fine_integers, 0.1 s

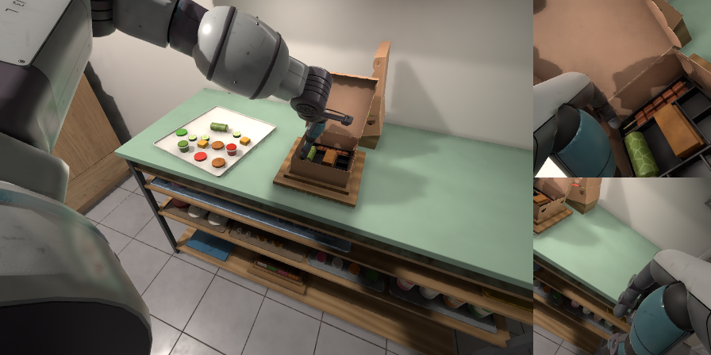R 522 -250 292, 0 0 -100, 93 38 1, 22, tips 21 36 153, 30 80 154, 6 79 154. L 766 394 83, -4 13 -99, -94 -34 0, 51, tips 21 -9 154, 21 -107 155, 9 -55 92. Base. Head 44 44. Camera 217 57 540, 52 50 -69, 69 -72 0
52238,-24962,29165,17538,26027,66,2233,2129,3645,15297,3016,7955,15435,629,7882,15427,76626,39383,8341,-25017,17522,1683,5113,2128,-926,15351,2135,-10699,15477,866,-5459,9240,0,0,0,7668,7670

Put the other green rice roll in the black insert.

52160,-24984,29199,17535,26020,70,2232,2145,3651,15299,3013,7959,15433,626,7887,15424,75791,39543,13041,-24611,18050,1654,5374,2128,-626,15351,2135,-10899,15477,868,-5463,9184,-1,-5,1,7662,7658
